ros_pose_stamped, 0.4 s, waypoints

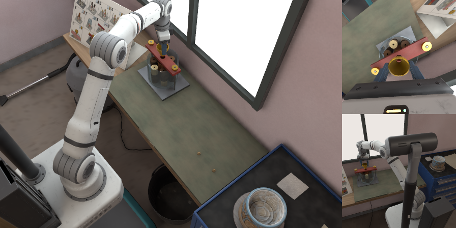R 667 253 238, 0 0 -100, 47 88 0, 55. Base. Camera 8 -555 1285, 36 41 -84, 75 -66 0
pose: {position: {x: 0.6674, y: 0.2531, z: 0.2381}, orientation: {x: 0.244, y: 0.970, z: -0.001, w: 0.003}}
gripper: {position: 0.0554}
base: {forward: 0.0000, left: 0.0000, turn_left: 0.000}

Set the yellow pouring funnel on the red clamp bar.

pose: {position: {x: 0.6674, y: 0.2531, z: 0.2301}, orientation: {x: 0.242, y: 0.970, z: 0.001, w: 0.006}}
gripper: {position: 0.0528}
